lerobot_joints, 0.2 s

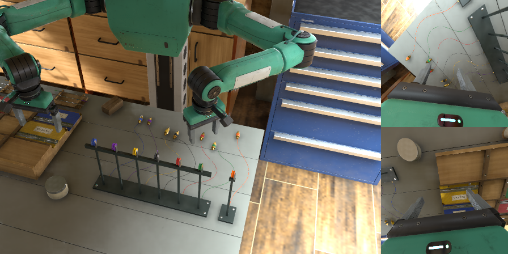R joints 93 33 -84 83 -88 98 -130, 668 -183 139, 0 0 -100, 0 -100 0, 110. L joints 100 51 -92 93 -80 100 -96, 601 313 147, -11 1 -99, 64 -76 -7, 68. Torso joints 516. Camera 1404 437 957, -71 -14 -69, -22 98 2
{"right_j1.pos": 93.2, "right_j2.pos": 33.3, "right_j3.pos": -83.8, "right_j4.pos": 83.4, "right_j5.pos": -88.4, "right_j6.pos": 98.1, "right_j7.pos": -129.6, "right_grip.pos": 100, "left_j1.pos": 99.7, "left_j2.pos": 50.8, "left_j3.pos": -91.8, "left_j4.pos": 93.4, "left_j5.pos": -79.7, "left_j6.pos": 99.9, "left_j7.pos": -96.5, "left_grip.pos": 62, "t1.pos": 515.8}

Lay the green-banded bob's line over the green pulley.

{"right_j1.pos": 93.2, "right_j2.pos": 33.2, "right_j3.pos": -83.8, "right_j4.pos": 83.3, "right_j5.pos": -88.3, "right_j6.pos": 98.2, "right_j7.pos": -129.6, "right_grip.pos": 100, "left_j1.pos": 99.5, "left_j2.pos": 51.3, "left_j3.pos": -93.5, "left_j4.pos": 94.0, "left_j5.pos": -78.0, "left_j6.pos": 100.4, "left_j7.pos": -74.2, "left_grip.pos": 50, "t1.pos": 515.4}
